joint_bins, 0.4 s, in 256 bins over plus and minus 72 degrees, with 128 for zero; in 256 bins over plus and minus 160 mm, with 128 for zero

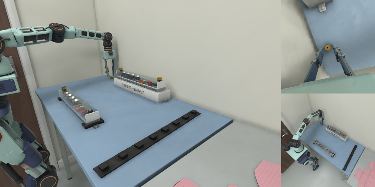R joints -26 82 -56 32 55 80 90, 713 162 47, 0 -1 -100, -100 -1 0, 40. Torso joints 410. Base. Camera 97 -1054 355, 56 75 -34, 79 -61 -4

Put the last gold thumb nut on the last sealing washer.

129 129 128 127 128 128 128 73 128 128 128 128
